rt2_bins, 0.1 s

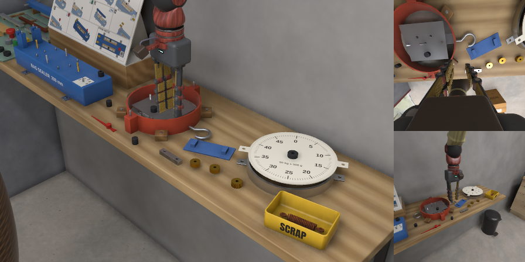R 594 -181 102, 0 1 -100, -21 -98 -1, 32. Camera -236 -845 723, 68 48 -55, 58 -82 0

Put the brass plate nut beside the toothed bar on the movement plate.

0 124 119 128 128 128 168 193
